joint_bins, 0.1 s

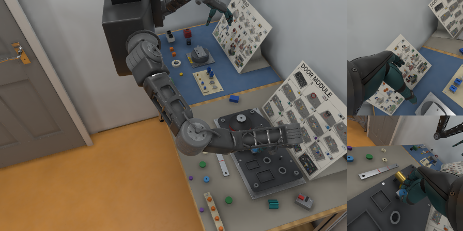R joints 44 64 -56 76 108 -93 -115, 441 -426 87, -1 0 -100, -51 86 0, 16, tips 14 31 124, 24 62 125, 6 62 124, -10 40 64. L joints 6 42 -2 142 41 -96 25, 417 252 254, 0 -1 -100, -98 20 -1, 96, tips 15 12 123, 21 -106 124, 4 -106 125, -13 -107 122. Torso joints 465. Base. Camera 109 -1035 1097, 1 64 -77, 99 -10 -8

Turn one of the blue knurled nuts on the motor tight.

117 141 130 141 139 160 157 1 128 128 128 128 128 128 128 128 128 128 128 127 128 128 128 128 128 129 128 255 128 128 128 128 128 128 128 128 128 128 128 128 129 128 128 128
